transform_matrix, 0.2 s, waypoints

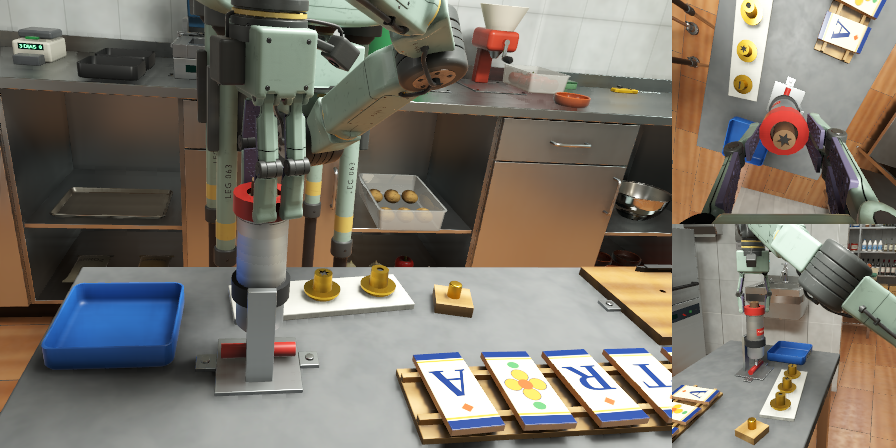R 723 -193 206, 1 0 -100, 99 17 1, 56. Camera 1185 -294 386, -85 33 -41, 32 94 9
matrix: -0.170 0.985 0.006 0.723 0.985 0.170 0.001 -0.193 0.000 0.006 -1.000 0.206; gripper: 0.056

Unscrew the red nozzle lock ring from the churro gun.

matrix: -0.172 0.985 0.006 0.723 0.985 0.172 0.001 -0.193 0.000 0.006 -1.000 0.205; gripper: 0.048
